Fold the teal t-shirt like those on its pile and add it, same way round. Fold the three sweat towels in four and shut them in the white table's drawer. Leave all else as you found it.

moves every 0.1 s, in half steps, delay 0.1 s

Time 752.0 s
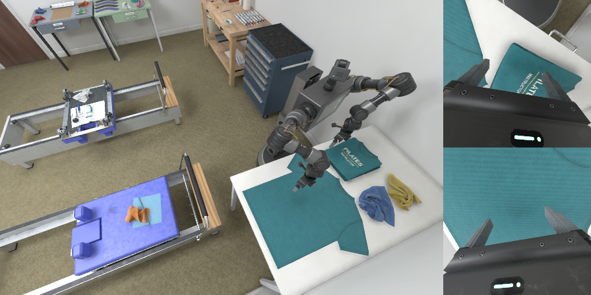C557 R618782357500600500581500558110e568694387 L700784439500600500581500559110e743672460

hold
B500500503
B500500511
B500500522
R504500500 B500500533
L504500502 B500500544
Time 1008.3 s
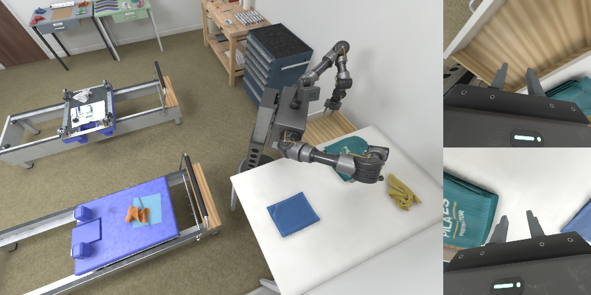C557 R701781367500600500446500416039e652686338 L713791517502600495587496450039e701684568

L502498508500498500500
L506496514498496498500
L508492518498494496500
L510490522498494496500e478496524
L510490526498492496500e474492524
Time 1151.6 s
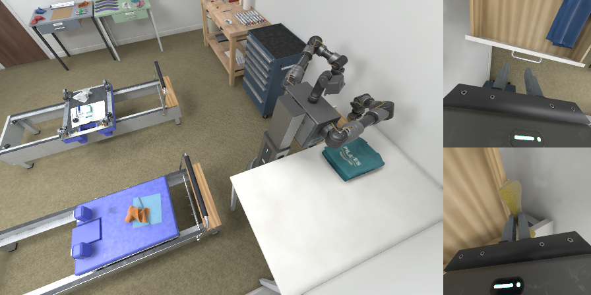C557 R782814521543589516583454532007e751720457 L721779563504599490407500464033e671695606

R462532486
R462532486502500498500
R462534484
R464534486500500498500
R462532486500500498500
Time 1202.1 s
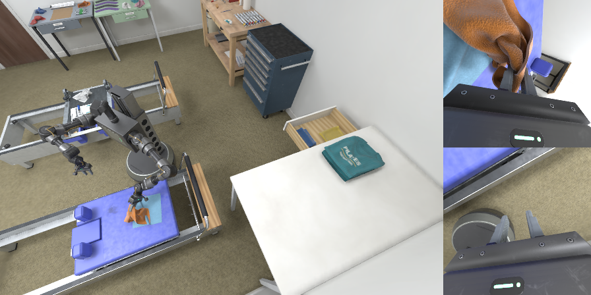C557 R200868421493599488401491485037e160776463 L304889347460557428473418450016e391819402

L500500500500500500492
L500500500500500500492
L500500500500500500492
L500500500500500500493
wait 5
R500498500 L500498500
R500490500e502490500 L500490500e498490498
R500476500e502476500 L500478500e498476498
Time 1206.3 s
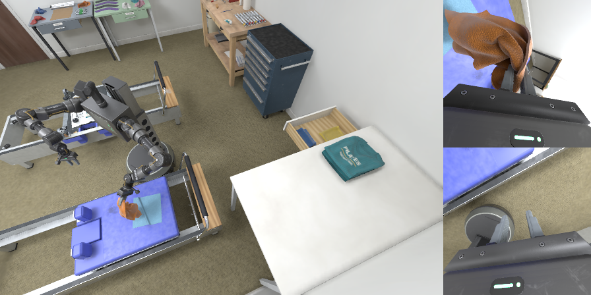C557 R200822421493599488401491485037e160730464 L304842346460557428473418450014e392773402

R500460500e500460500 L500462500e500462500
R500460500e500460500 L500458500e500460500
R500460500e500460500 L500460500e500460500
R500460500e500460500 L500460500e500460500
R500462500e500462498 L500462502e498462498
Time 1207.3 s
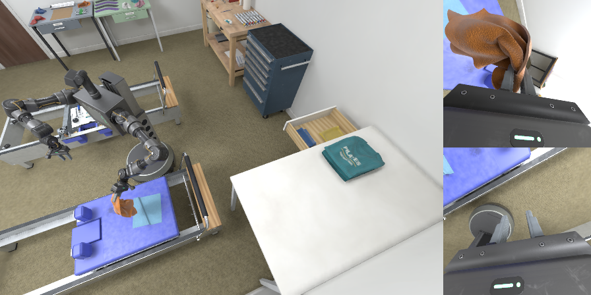C557 R200800421493599488401491485037e160709464 L304821346460557428473418450014e392752402

R498458500e500458500 L500456500e500458500
R500460502e500460500 L500458502e500458500
R500464502e500462498 L500464502e498462498
R500472500e500468496 L498474500e496466496
R500486500 L500486500e496478496
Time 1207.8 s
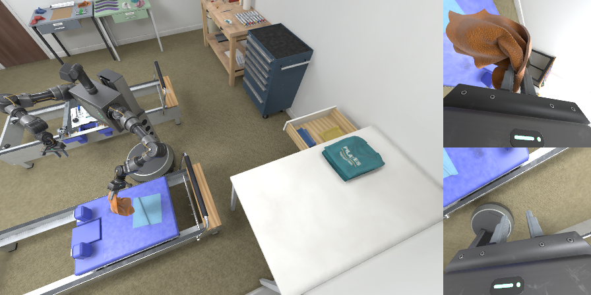C557 R200790421493599488401491485037e160698464 L304811346460557428473418450014e391741402

hold
hold
hold
hold
hold
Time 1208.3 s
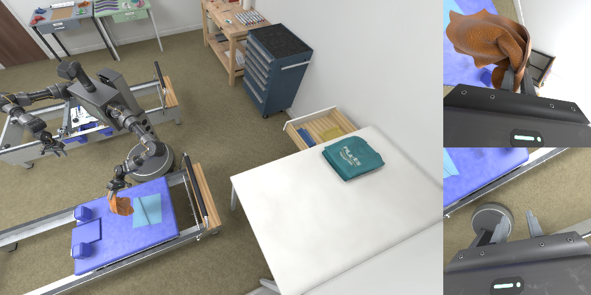C557 R200788421493599488401491485037e160696463 L304809346460557428473418450014e391739402

hold
hold
hold
hold
hold
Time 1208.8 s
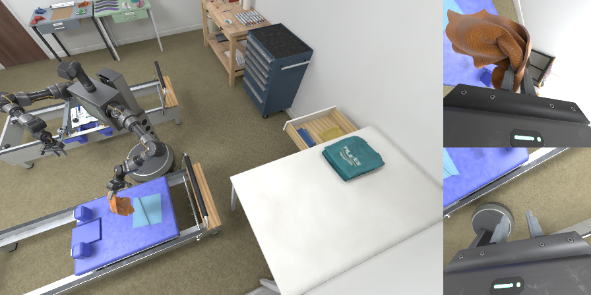C557 R200788421493599488401491485037e160696463 L304809346460557428473418450014e391739402

hold
hold
hold
hold
hold
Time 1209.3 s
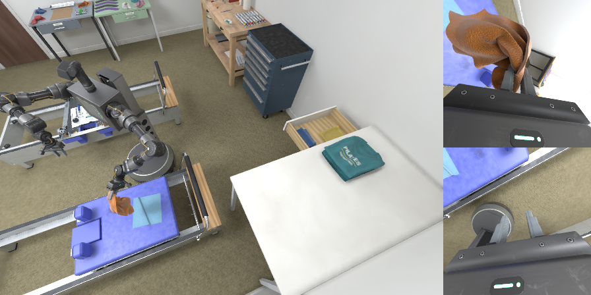C557 R200788421493599488401491485037e160696463 L304809346460557428473418450014e391739402

hold
hold
R492496504500506498500 L490492500
R484494508502514494500 L478482502
R472490514502524492500 L462470504500502498500
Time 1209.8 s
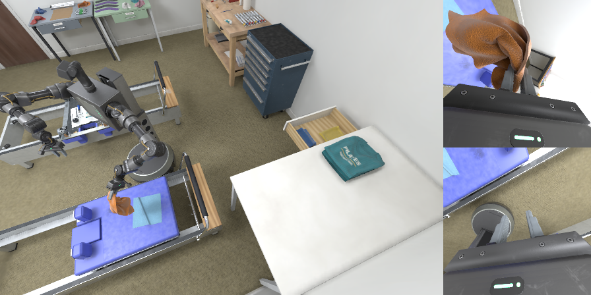C557 R200788421493599488401492487037e160696464 L303809346460557428473418450014e391738402

R466490516502530490500 L454464506
R464488518502532488500 L448460508500502500500
R466488518504534486500 L448458510500502500500
R466488516504534488500 L450456510
R468488516504532488500 L450456510500502498500
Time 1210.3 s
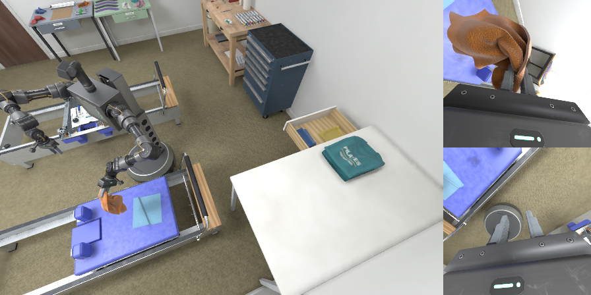C557 R192785425500600491401501512037e150697471 L292800348459557429472418450014e384736395

R468488516502532488500 L450456512
R468490516502532488500 L448454514500502500500
R470492516504532488500 L450454516
R470490514504534488500 L452454516500502498500e420438462
R472490514504534488500 L452452516502502498500
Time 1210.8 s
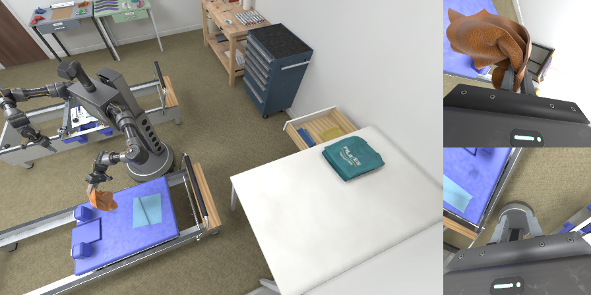C557 R183783429509599493409511541037e141699481 L278788351458557429471418451014e369728385

R472490514502532488500 L450448518
R472492514502532488500 L450446522504500498500
R472492514502532488500 L450444524504498496500
R472492514502532490500 L450444524
R474492514502532490500e480504538 L450442526502498496500e410404512
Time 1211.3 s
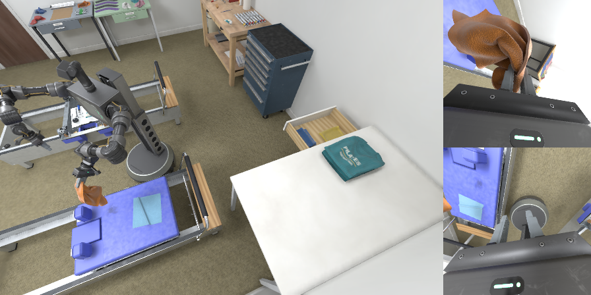C557 R176780432517598492427519566037e133702490 L266774356458559431469419450014e346708379

R476492512504532490500 L450442528504500498500e424402526
R476492512502530488500 L452440530504500498500e434410532
R476492512502532488500 L452442532504500498500e440412540
R476494512502532488500 L452444532504500496500e446420544
R478492508504532488500 L450442532e452432542
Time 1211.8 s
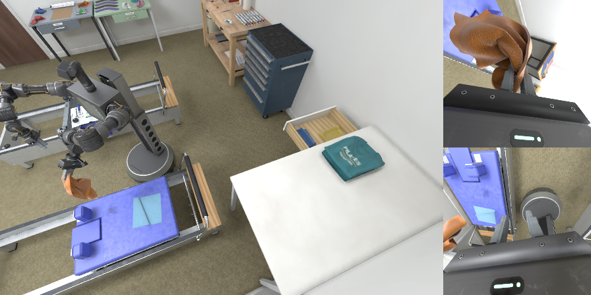C557 R169778435524596488451523584037e128704500 L253759363459561432468421448014e326685385

R480492506504532490500 L454444532504500498500e460446538
R484492504504532488500 L456448532504502498500e466454536
R486494504504532488500 L460454532504502498500
R486494504504530486500 L460456532504500498500e468460538
R486492504506530482500 L460458532504500498500e468450550
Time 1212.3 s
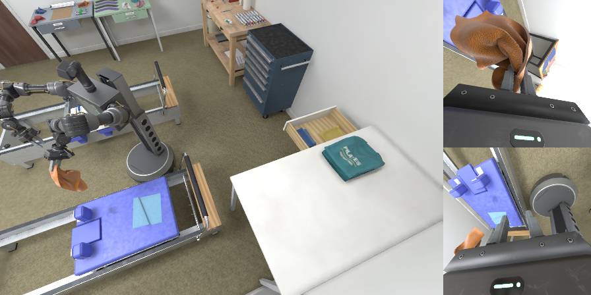C557 R164777437530594483480523595037e124707507 L241745371460564434467423445014e316671395

R488492504506530482500 L460456534504500496500e470452552
R488494504506530482500 L462458534504500496500e474466542
R490494502506528482500 L464462534506500498500e476476534
R490494500508528482500 L466462532
R492494500508528482500 L466464532504502498500
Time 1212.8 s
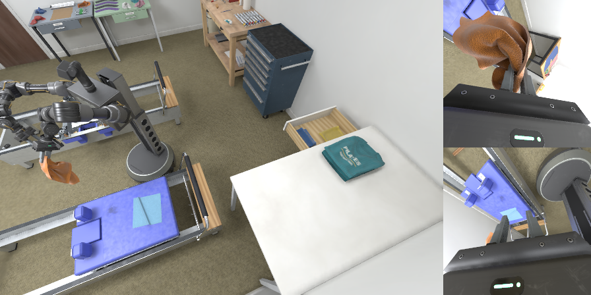C557 R161775438540589479510519598037e121711514 L230734380462567436465426443014e308661406

R492494500506530482500 L466464534504502496500
R494492500506530482500 L468466536504500498500
R494494500506528482500 L470468536504500498500
R496496498506522486500 L476476528
R498496498504518490500 L484484520
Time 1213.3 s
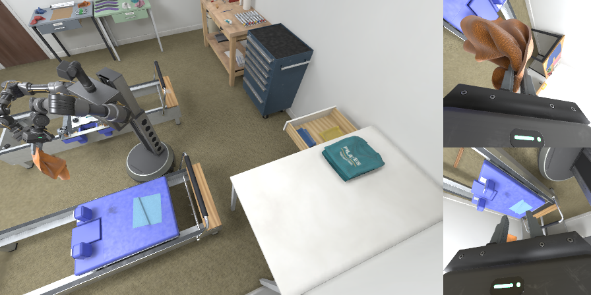C557 R159773438547584473537509592037e120715519 L222725388463570439464429440014e302656414

R500498498502510494500 L492492510
hold
hold
hold
hold
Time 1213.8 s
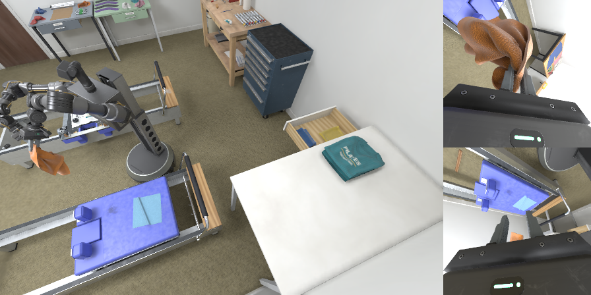C557 R158773437549582470545505589037e119717521 L219723391463570439463429440014e300655417

hold
hold
L502498498
hold
hold
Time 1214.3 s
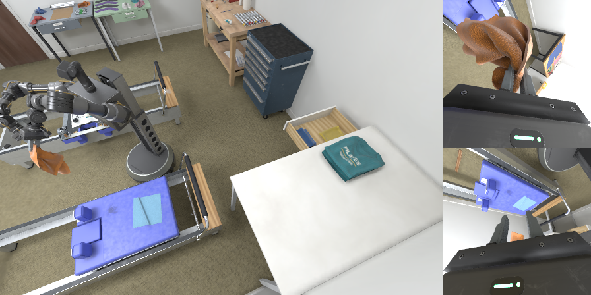C557 R158773437549582470545505589037e119717521 L219723391463570439463429440014e300655416

L500500500
hold
hold
B500500495
B501500483
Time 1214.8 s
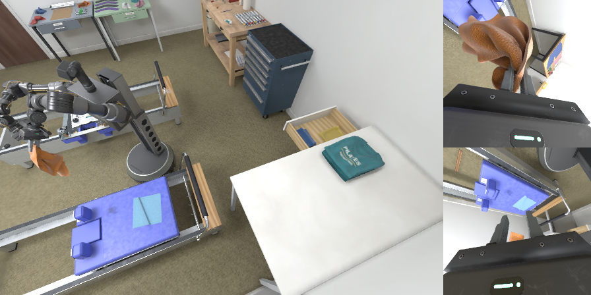C557 R158773437549582470545505589037e119717521 L219723391463570439463429440014e300655416

B501500467
R498500504 L496500504 B500500451
L494500506500500498500 B500500439
B501500433
R500498504 B501500428
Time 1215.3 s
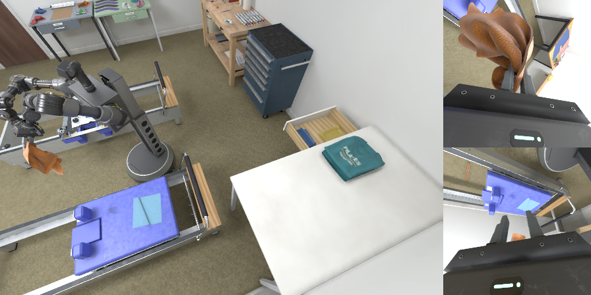C557 R149773454545582464556505582037e121717542 L203724399456571445456429445014e286655414

B500500424
B501500425
L500498502 B501500430
B501500437
B501500446
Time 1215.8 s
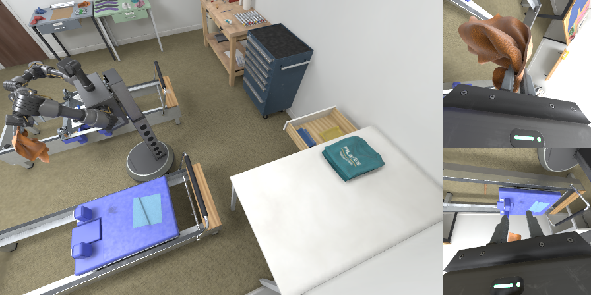C557 R137773490534582454576505565037e133717582 L175723423443571458443429458013e259655416

R502500498 B501500460
R502500496 L504500496 B501500474
L504500496 B500500488
R500498494 B494500495
L502498496 B483500493
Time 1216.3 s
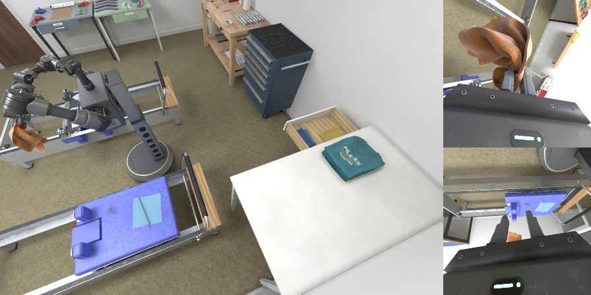C557 R135773509528582449584505554037e143717600 L164723438438571466438429466013e246655419

B469501490
R508496508 B457500489
B448500486
B440500481
R502498498 B436501476
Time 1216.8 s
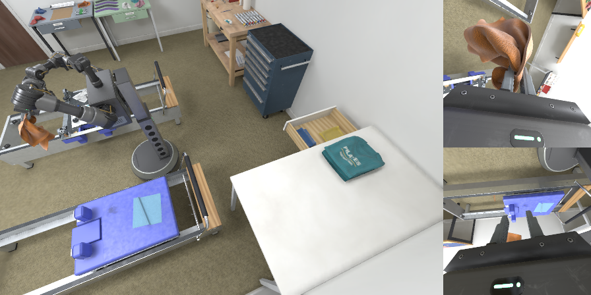C557 R150773525525582448587505549037e164717616 L174723452436571470436429470013e255655428

B434501475
L502498504 B436500475
B441500478
B449500479
B458500481
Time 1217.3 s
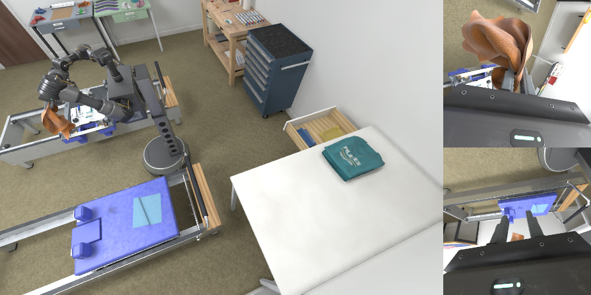C557 R182773551519582446591505540037e204717640 L200723477433571476433429477013e277655445

R494504496 B469499486
B481499492
L496502496 B492499496
B495499497
B490499498
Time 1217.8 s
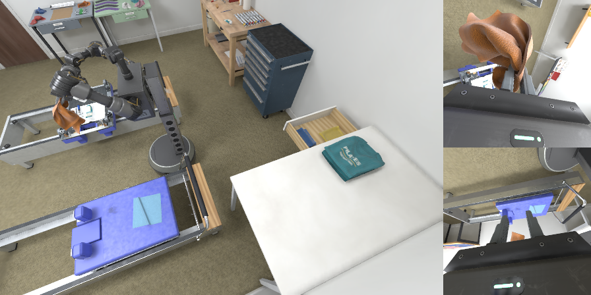C557 R196773561517582445593505536037e222717650 L211723486432571479433429479013e287655452

B482499499
B475499500
B468499500
B461499500
B456499500
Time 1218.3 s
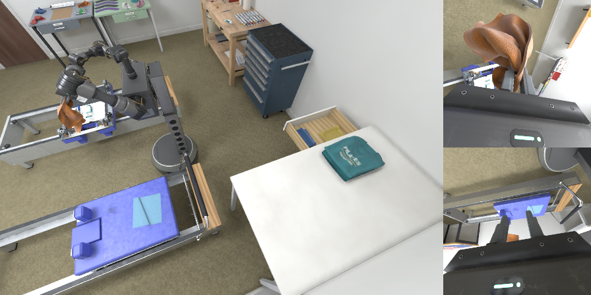C557 R206773564517582445593505537037e231717652 L220723488433571479432429479013e297655454

B451499500
B445499501
B441499501
B436499501
B434500501
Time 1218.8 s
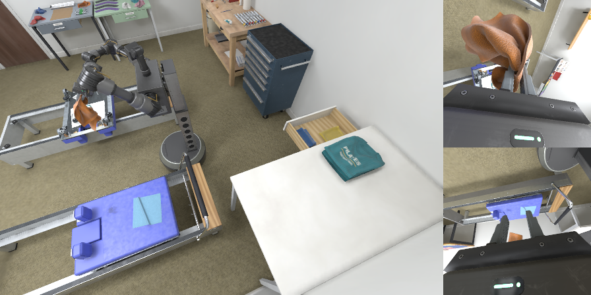C557 R230773570518582445593505538037e256717659 L246723495433571478432430479013e323655462

B430500501
B427500502
B425499503
B425499503
B424500502
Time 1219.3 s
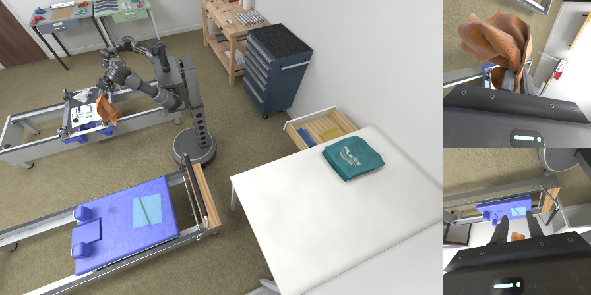C557 R265773581518582445592505538037e290717670 L282723506433571478433429478013e359655473

B425500501
B425500503
B426500504
B429500502
B431500503
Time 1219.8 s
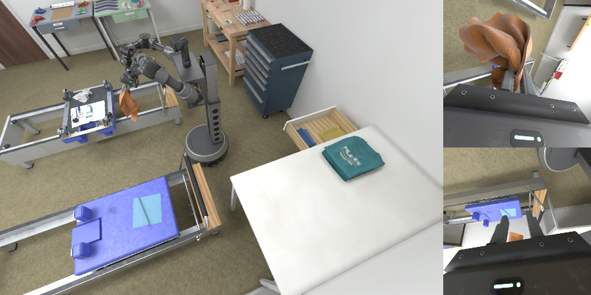C557 R303773592519582446592505539037e326717681 L320723517433571477433429477013e397655485

B435500503
B438500503
B442500502
B448500503
B454500502
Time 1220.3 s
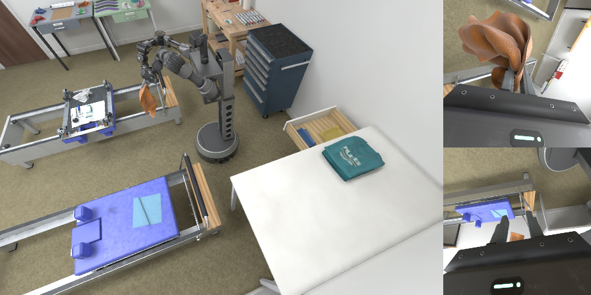C557 R335773602519582446591505540037e357717691 L352723527433571476433429477013e430655496

B459500502
B466500502
B472500502
B478500501
B485500500
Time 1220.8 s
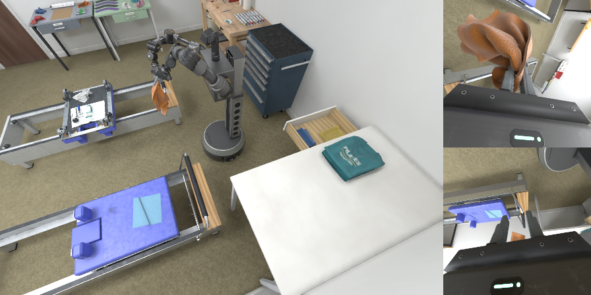C557 R354773607520582446591505541037e375717697 L372723533434571476433429476013e450655502

B492500501
B498500502
B500500506
B500500512
B500500519
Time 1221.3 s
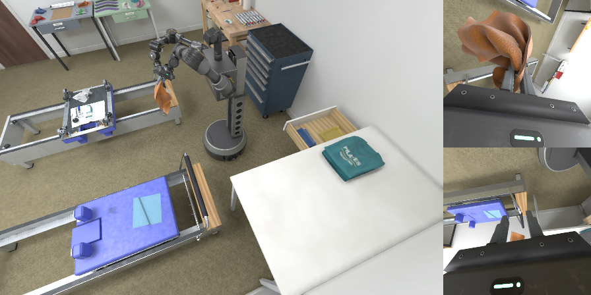C557 R357773608520582446591505541037e379717698 L375723534434571476433429476013e454655503

B500500525
R502498498 B500500530
L500500498 B500500536
R500500498 B500500540
B500500545
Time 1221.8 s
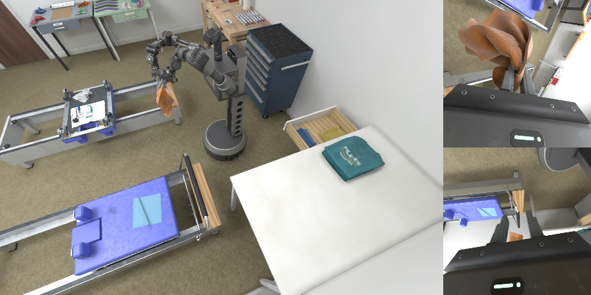C557 R357773595525582448587505549037e370717686 L382723523436571470436429470013e463655500

L502500498500498502500 B500500551
R502500498 B500500557
L502500498 B500500560
L502498498502498500500 B500500564
B500500568
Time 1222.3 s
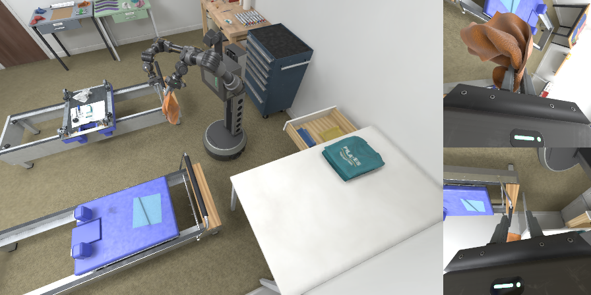C557 R360773568534582454576505565037e355717660 L398723502443570457443429459013e482655495

L502498500 B500500572
R502498498 B500500575
B500500578
B500500582
B500500583
